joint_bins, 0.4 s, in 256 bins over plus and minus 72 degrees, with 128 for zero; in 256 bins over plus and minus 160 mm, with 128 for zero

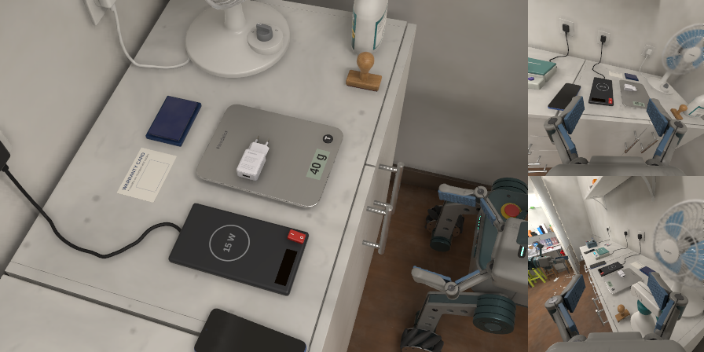R joints 4 -5 15 124 75 -87 134, 431 -100 1137, 44 89 -7, 88 -45 -12, 96. L joints -50 18 31 127 106 -20 120, 311 405 1020, 97 -14 -17, -10 -97 22, 96. Torso joints 504. Camera 342 786 1684, 23 -51 -83, -95 -31 -8

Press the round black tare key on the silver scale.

128 128 128 128 128 128 128 255 138 125 122 141 49 111 199 255 127
